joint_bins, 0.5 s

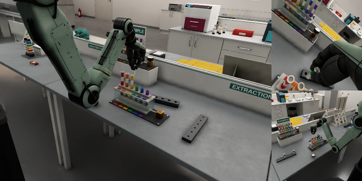R joints -15 15 125 -1 -101 1, 581 149 228, 3 1 -100, 97 23 3, 1, tips 19 46 148, 32 67 151, 8 65 150, -14 52 68. Torso joints 705. Base. Camera -93 -591 587, 61 65 -45, 75 -66 5

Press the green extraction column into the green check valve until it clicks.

154 106 148 140 131 117 0 128 128 128 128 128 128 128 128 128 128 128 128 128 128 128 128
